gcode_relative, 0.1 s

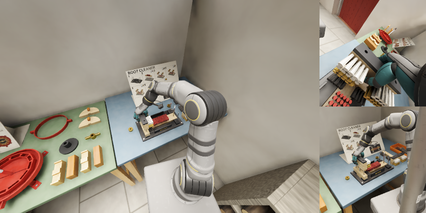R 419 154 128, -2 0 -100, -20 98 0, 24, tips 12 21 104, 19 57 105, 5 58 105. Base. Camera 17 140 658, 66 -16 -74, -23 -97 0

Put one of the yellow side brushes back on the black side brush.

G91 G1 X0.2 Y0.2 Z-7.0 A0.0 B0.0 C0.0 S9.3
